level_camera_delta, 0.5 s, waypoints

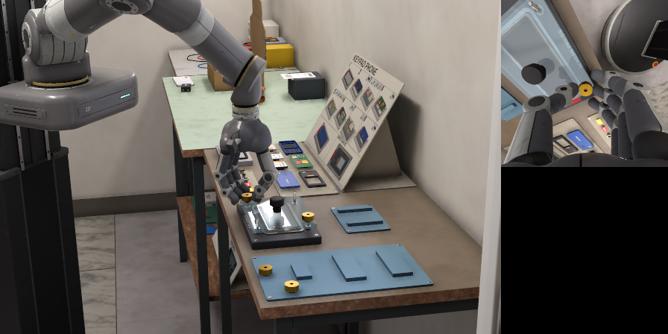R -21 661 1779, 0 100 0, -92 0 39, 23, tips 0 -22 176, 30 20 177, 0 24 178, -30 19 178. Camera 1523, -1 32 95, 100 2 0

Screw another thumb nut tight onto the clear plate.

R498500498500620500484t500506498i500500500m500492498r500499500
